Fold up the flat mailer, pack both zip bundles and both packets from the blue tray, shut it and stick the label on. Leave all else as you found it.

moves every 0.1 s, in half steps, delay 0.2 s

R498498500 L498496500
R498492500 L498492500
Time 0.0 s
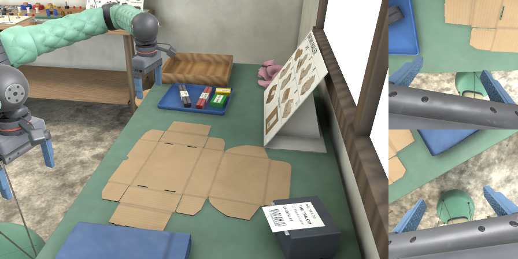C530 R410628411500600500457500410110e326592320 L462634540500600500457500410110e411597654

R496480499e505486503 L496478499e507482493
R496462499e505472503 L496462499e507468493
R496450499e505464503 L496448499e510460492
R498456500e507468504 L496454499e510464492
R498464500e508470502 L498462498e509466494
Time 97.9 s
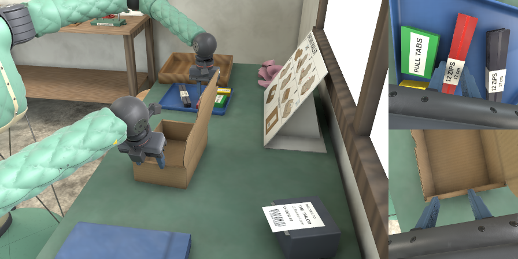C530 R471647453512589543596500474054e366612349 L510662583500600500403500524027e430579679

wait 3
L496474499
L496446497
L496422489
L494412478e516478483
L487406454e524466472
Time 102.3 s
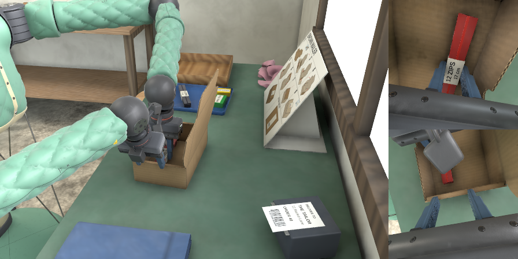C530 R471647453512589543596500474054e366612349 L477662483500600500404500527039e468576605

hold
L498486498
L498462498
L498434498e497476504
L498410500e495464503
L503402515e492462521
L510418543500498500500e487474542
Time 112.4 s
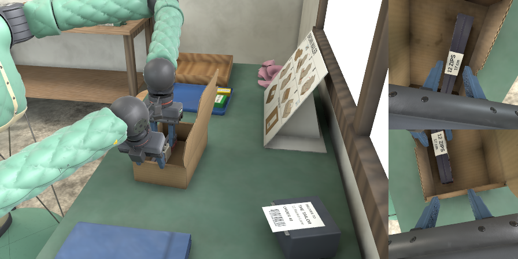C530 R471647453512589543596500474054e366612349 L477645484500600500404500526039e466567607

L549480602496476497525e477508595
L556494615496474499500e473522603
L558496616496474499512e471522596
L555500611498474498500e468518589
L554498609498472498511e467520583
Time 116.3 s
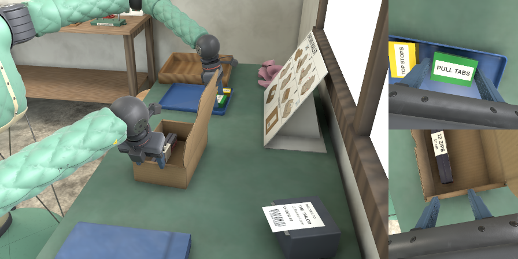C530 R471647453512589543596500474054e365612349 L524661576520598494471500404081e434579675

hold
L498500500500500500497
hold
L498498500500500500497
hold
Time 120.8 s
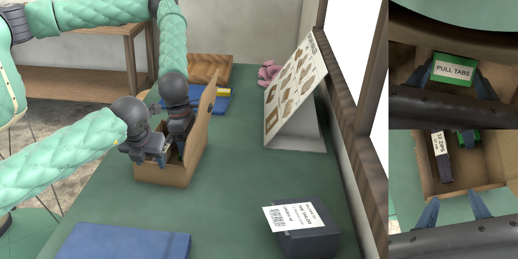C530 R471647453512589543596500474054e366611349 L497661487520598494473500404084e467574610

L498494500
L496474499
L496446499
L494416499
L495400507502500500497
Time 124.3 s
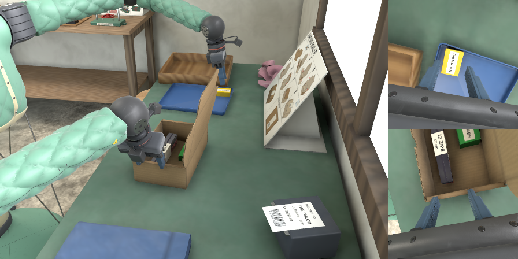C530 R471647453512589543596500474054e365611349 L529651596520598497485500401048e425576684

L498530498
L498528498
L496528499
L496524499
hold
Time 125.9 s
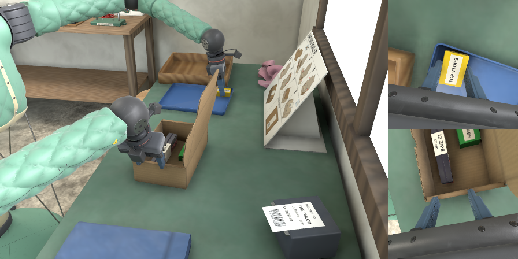C530 R471647453512589543596500474054e365611349 L529661596520598497486500401041e426580683

hold
hold
L498474500500500500497e510494490
L498448498e510488490
L496422491e508482491
L490410478500502500500e513480486
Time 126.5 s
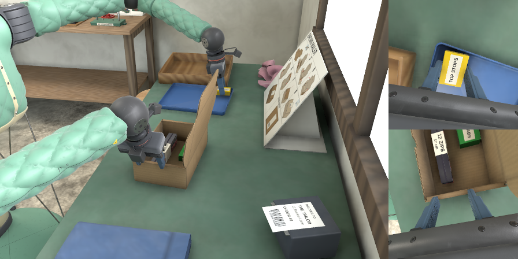C530 R471647453512589543596500474054e365612349 L529657596520598497486500401041e426578683

L480404455e521474478
L469408429500504500500
L458428404
L453456389500504500500
L449478380500506500500e555488442
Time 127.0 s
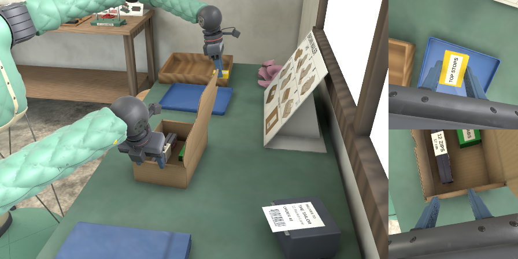C530 R471647453512589543596500474054e365612349 L524635583521598496484500401041e428571680

L447492377500506500500e558488434
L446502375500506500500e559488430
L446504375e560494426
L448512382500504500500e558498424
L450520384500506500500e559506418
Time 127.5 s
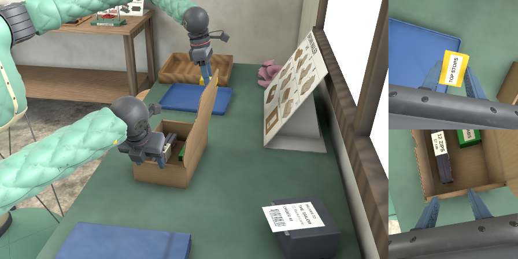C530 R471647453512589543596500474054e366612349 L511633553521598496479500402041e440566666

L459522388e558510416
L466518387500504502500e557510411
L473512389500504502500e553506409
L478504387500504500500e549504406
L482500388e546506405
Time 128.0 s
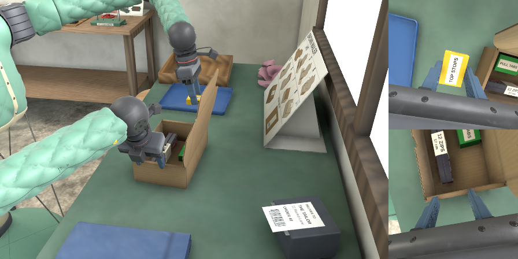C530 R471647453512589543596500474054e366612349 L501638523520598495476500403041e453565645

L484500389498502500500e545514399
L483500391e540514400
L482504394500502500500e534510401
L481522413
L484542436
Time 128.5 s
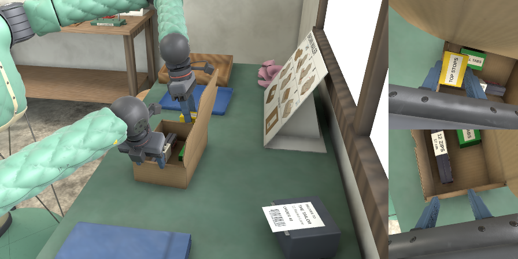C530 R471647453512589543596500474054e366611349 L497639496520598495474500403041e463563621

L493564466
L500574488
L504564499e509544487
L500544498
L498520498
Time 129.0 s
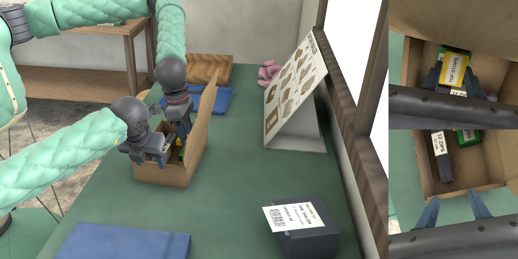C530 R471647453512589543597500474054e366612349 L495654487520598495474500403041e466571611

hold
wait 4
L496500499
hold
hold
L498500500
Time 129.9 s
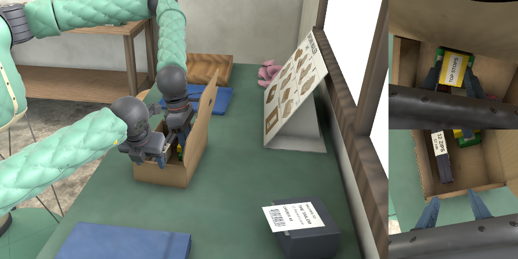C530 R471647453512589543596500474054e366612349 L495657487520598495474500404041e466572611

hold
L498500500500502500512
hold
L498500498
hold
L498496498
L496476499
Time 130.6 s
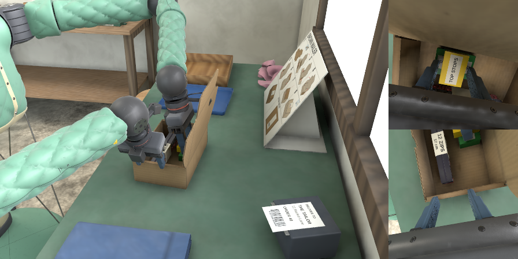C530 R471647453512589543596500474054e366612349 L495657487520598494473500404053e466572611

L494450501
L493422505498502498500e494472509
L495410513496508497497
L501428545493528495500
L507458579487548493497
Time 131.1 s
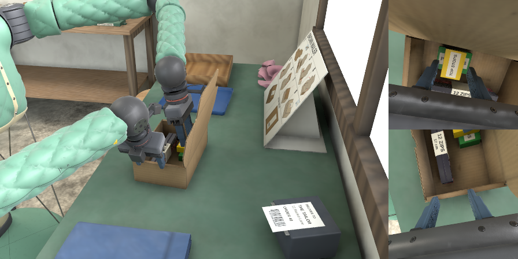C530 R471647453512589543596500474054e366612349 L495645488521598493472499404053e464565615

L509484598484558491497e456538640
L510490604480560490497e445544642
L509490600482560490497e441548629
L507490595482562490497e437552620
L513490580482562490497e444548595
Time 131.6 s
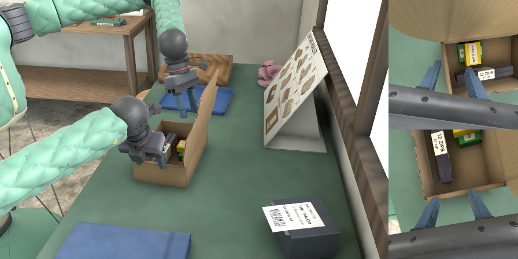C530 R471647453512589543596500474054e366611349 L497637510520594471433491426044e452571650

L520490565479564494497
L531488539478566498497
L542488513477566502497
L548490493479568504497
L552490486476564505497e542550443
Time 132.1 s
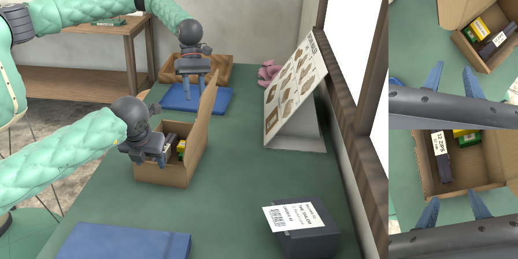C530 R471647453512589543596500474054e365612349 L503634526501585448404486475037e442581665

L559494481466554505497
L564498474456540507497
L555508458453520509497
L538514442462502509497
L513514437476496505497e522554449
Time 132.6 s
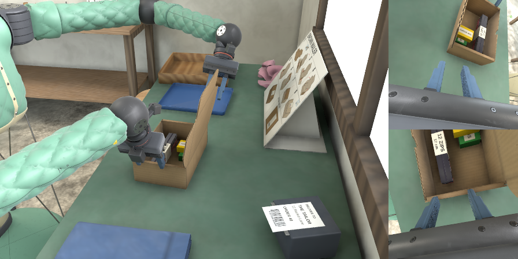C530 R471647453512589544596500474054e366612349 L518633522469566432405482525029e450596653

L493510444490498500497e518528459
L488502467498498498497
L493502486500498500497
L498498498500500500497
L498500500500500500497
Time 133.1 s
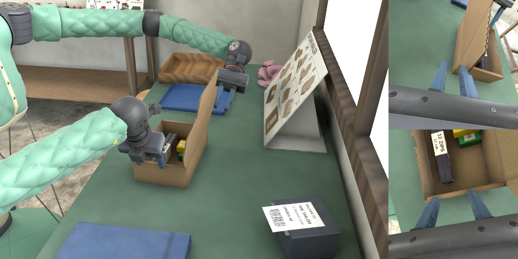C530 R471647453512589543596500474054e366611349 L520635511468555423405483526022e452601648

L498498500500500500497
L498500500500500500497
L498498498500500500497
L498498498502500500497
L498498498502500500497
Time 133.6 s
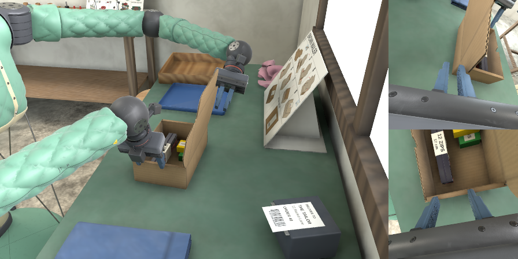C530 R471647453512589543596500474054e366611349 L521636511468555423405482527014e453602648

L496498497500500500497
L498500500500500498497
L498500500
L498498498500500500497
hold
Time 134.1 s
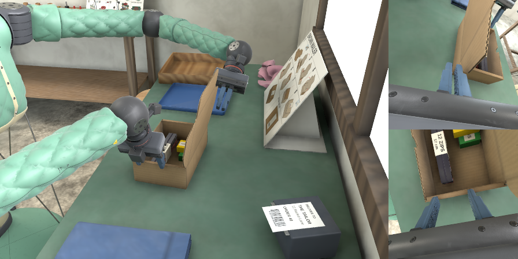C530 R471647453512589543596500474054e366611349 L521636511468555423405483527007e453601648

L492498498499500496508
L483496503498500489500
L475496505495500483511
L470494506496500481500
L468496506496500481509
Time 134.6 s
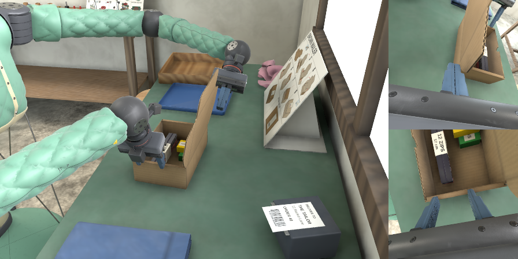C530 R471647453512589543596500474054e366611349 L519635511471556422405487527011e451602651

L469496502495500483500
L470496496498500491518e497506504
L471496484501500504500
L475494473504500513508
L479496461504500519500
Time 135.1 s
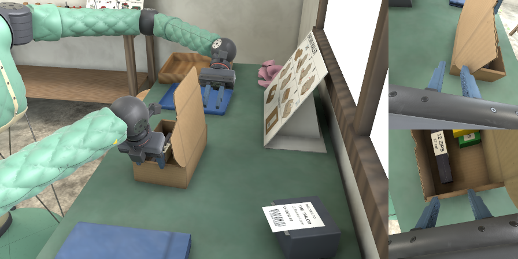C530 R471647453512589543597500474054e365612349 L512634512478556420404500527037e447601657

L486496456504500521500
L489498453506500522500
L495498454506500522497e532508441
L497498453506500522500
L503500454507500524489
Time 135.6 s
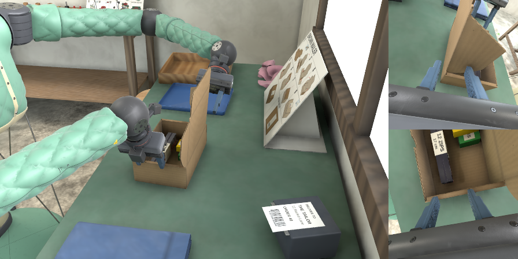C530 R471647453512589543597500474054e366612349 L508634503469555423405483526045e453601648

L506502458507500526500
L511504464507500528487
L514506470507498528500
L513508474509498526489e522514439
L513506478507500524500e523514437
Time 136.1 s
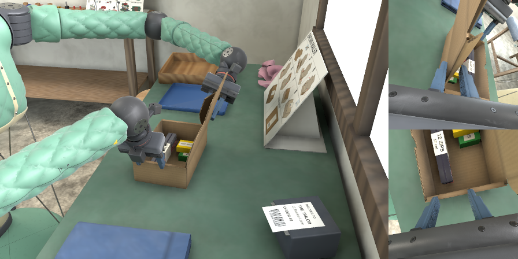C530 R471647453512589544597500474054e366612349 L510635494457551426411461525021e458602635

L510504482504500519500e516512450
Le511518464
hold
L499502496502500500497
hold
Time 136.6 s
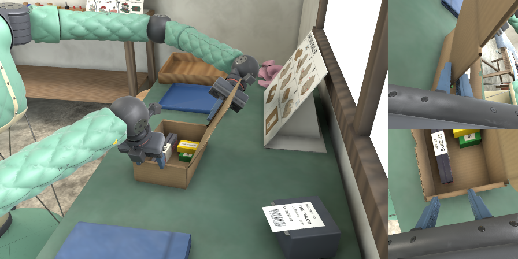C530 R471647453512589543596500473054e366611349 L513636490449547428418447523010e461602629

L497500495
L496500499500500500500
hold
hold
L498500498502500500504
hold
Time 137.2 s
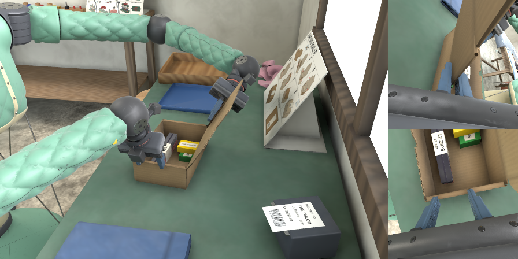C530 R471647453512589543596500473054e365611349 L513636490449547428418447524008e461602629

L498500498500498500538
L498500498500498500500
L498498500
hold
L495496503499500494500
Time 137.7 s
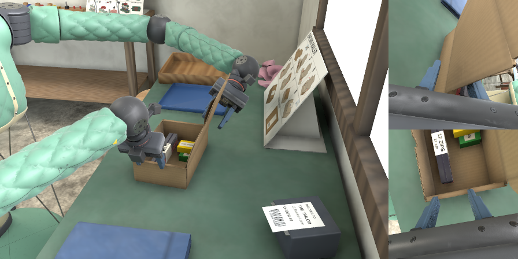C530 R471647453512589543596500473054e366611349 L513636490449547428418447524047e461602629

L488494510496498481500
L481492525492498468500
L477490542490500459500e476502556
L484490558490500459500e471502564
L494492572491500464500e463506570
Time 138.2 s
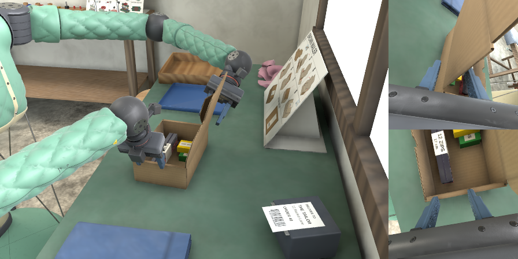C530 R471647453512589543596500473054e366611349 L510635495459552425410465525047e457601639

L487500577500500467503e464496566
L462506568521504467500
L434508552539504467507
R496518497498500502500 L418510533549504467500
L418520514549504471500e505442497
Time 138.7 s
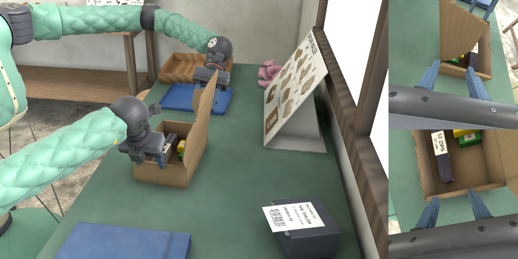C530 R471647453512589543596500473054e365612349 L503635513476569432404492526053e448593657

L436536493539504479500e518460473
R497508495498500502497 L457546481527502487500
R496484487500500502500 L474546478518502493500
R504462470504502503480 L485536485511500498500
R523448447513502505500 L488530489
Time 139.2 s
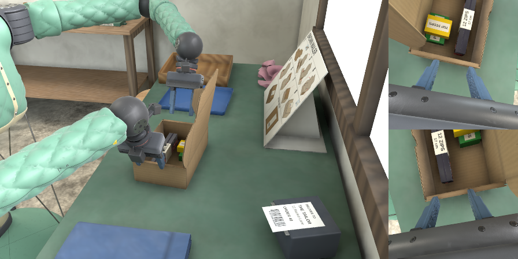C530 R471646452512589543596500474051e365612348 L489644512488589456404501527053e450583654

R541448429523502509480 L491522496
R555458417527502509500e518506512 L495518497
R565468419533502509486e531516520 L495518497
R574476425540504506500e537534528
R577490450547506501500e542550535
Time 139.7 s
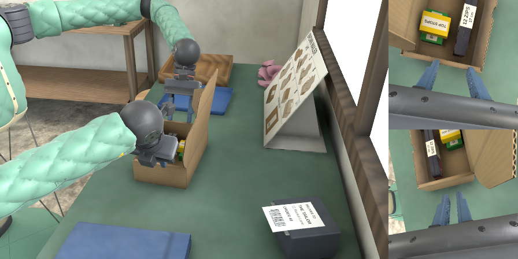C530 R482634435507580560596512473000e364610348 L488647511488590457404500526052e451583653

R575504493546508493500
R562514527538508491500
R537514548522504494500
R518508544
hold
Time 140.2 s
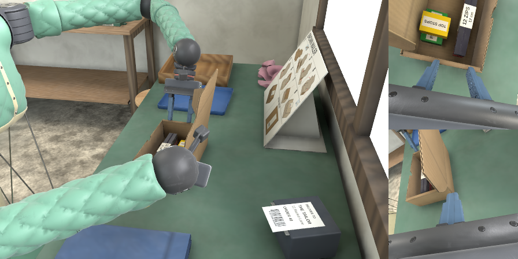C530 R499635433512555582595518474000e370622354 L488647511488590457404500527052e451583653

hold
R496500497
hold
hold
R489498502498502491510 L495518497
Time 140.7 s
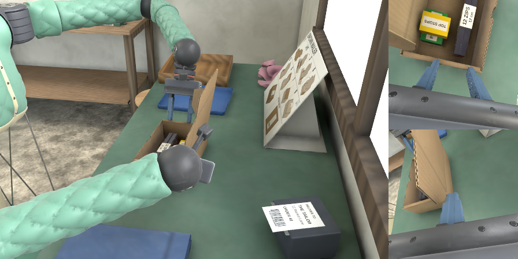C530 R500635437512555582595518474000e371623355 L488647511488590457404500527052e451583653

R479496504497502485500
R473496503496500481500
R473496503496500481514e491506496
R475496505496500481500e493504496
R472494507495500483518
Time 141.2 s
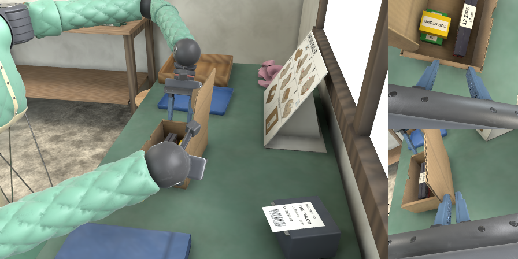C530 R496635438519556581596506473015e365624352 L488647511488590457404500527052e451583653

R476496516497500493500
R481496523502500502511
R491498533504500511500
R500498539505500517503
R508498540506500520500
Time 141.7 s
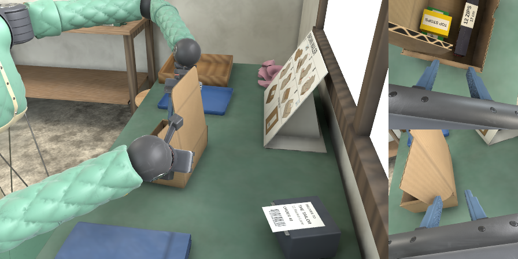C530 R491634442522556580596501473043e362623350 L488647511488590457404500527053e451583653

R511498539507500518500
R513500537505500513500e558506536
R514500540502500511487
R516500540
R520500541502502502468
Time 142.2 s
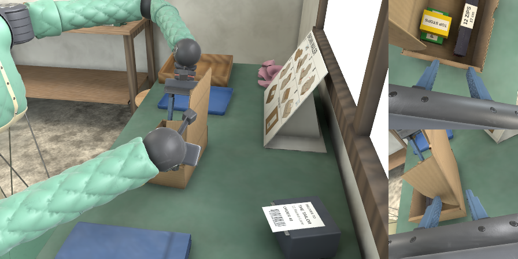C530 R494634451514556582595515473041e371623355 L488647511488589457404499527053e451583652

R524502533
R521504527
R515502519
hold
hold
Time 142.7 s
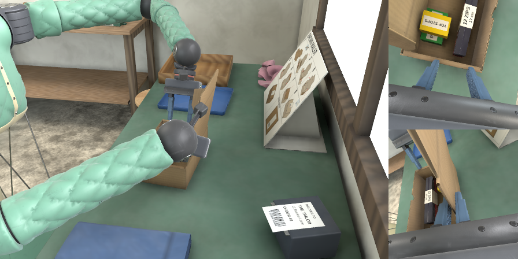C530 R499634459514555582595517473009e377625359 L488647511488590457403500526053e451583653

hold
R498500500500500500500
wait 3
R496500499500500500500
hold
hold
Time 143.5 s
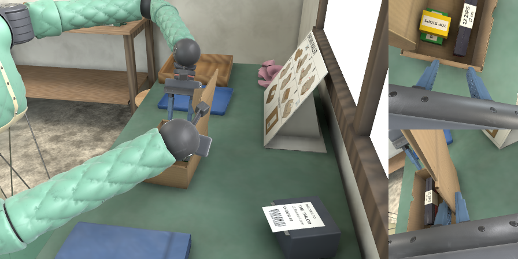C530 R499634459513555582595517474009e378625360 L488647511488590457403500526053e451583653

hold
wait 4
R498500500500500500537
hold
hold
hold
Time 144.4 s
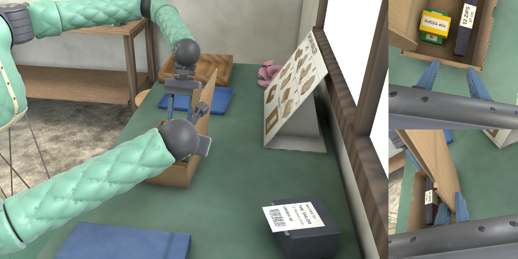C530 R499634459513556582595517474026e378625360 L488647511488590457403500526053e451583653

R497498495
R485498481500502500500
R473498462
R466500436500502498500
R466496426499500496497e471496480
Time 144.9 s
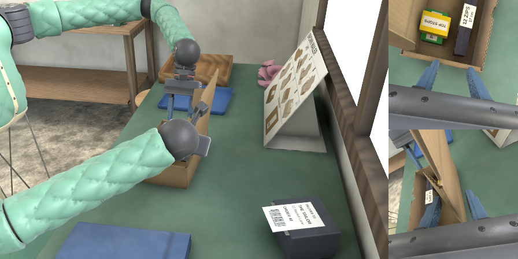C530 R498634457514556582595517473046e374624357 L488647511488589457403500526053e451583653

R475470432489500496497
R485440454475498495500
R497412483464496497500
R504400503459496500496
R506396511458498504500e579406532
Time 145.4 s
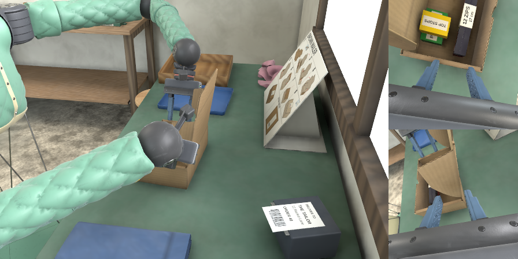C530 R492626443515564575595510472043e369614351 L488647511488590457403500526053e451584653

R506394509458498504500e580400538
R508396512458498504500e586400550
R510398520456496505497e592398561
R520422541453496511500
R534448562452496517500
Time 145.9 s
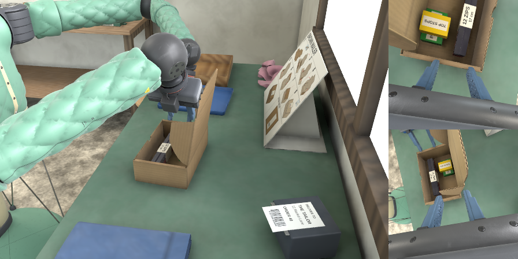C530 R494600446511587547596503472036e385588358 L488647511488589457403500526053e451584653

R544478578455496522500
R545494582461498523500e617428640
R535502568468498518500e591428624
R524502546477498514500e562430600
R512500523486500507500
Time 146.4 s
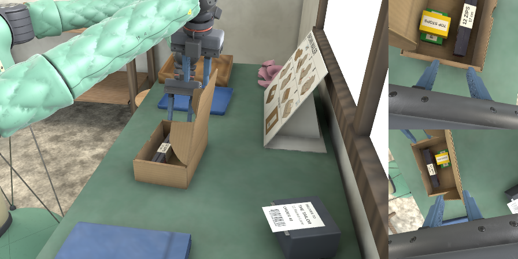C530 R504591463494599511596509473036e409566383 L488647511488589457403500526053e451583652

hold
hold
hold
R502524498502498502497
R506548499503498507484
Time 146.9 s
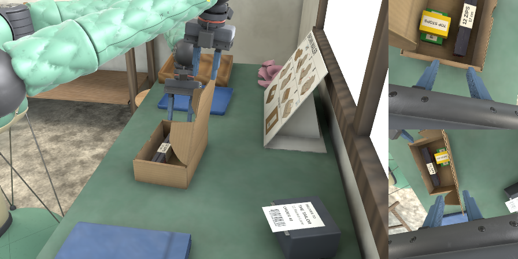C530 R507591468489599502595511472036e411560389 L488647511488590457403500526053e451583652

R504570499503498507500
R498572500502500502488e522542521
R494558501496500487500
R494536499492500470494
R494518499487500451500
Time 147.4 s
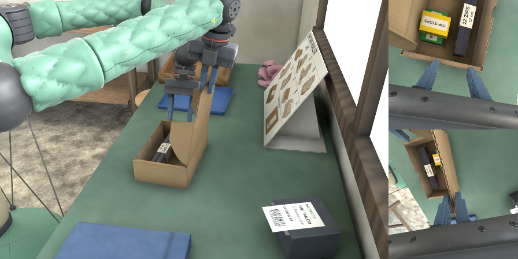C530 R508605468486599503595515474006e412567388 L488647511488589457403500526053e451583653

R496518497484500440500
R498518498483498431500
R501520496481498431500e477508471
R501520496481500431500e484512478
R500520498483500433500e491518486
